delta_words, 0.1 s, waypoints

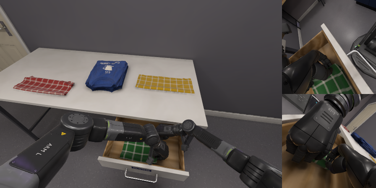R 98 749 367, -27 96 6, -94 -27 22, 0, tips 16 43 122, 21 58 125, 4 57 125, -13 53 122, -27 54 110. L 82 748 261, -27 96 4, -95 -28 12, 1, tips 16 -42 122, 21 -57 124, 4 -58 125, -13 -55 122, -28 -56 109. Base. Head -3 45. Camera 1485, 0 70 71, 100 0 0

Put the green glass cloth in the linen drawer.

R right 6 down 9 near 1 tipaway 0t500510496i500491497m500495498r500500499l500501500 L right 6 down 9 near 1 tipaway 0 close 1t500492497i500506498m500502499r500500500l500499500 B500500500 E501502
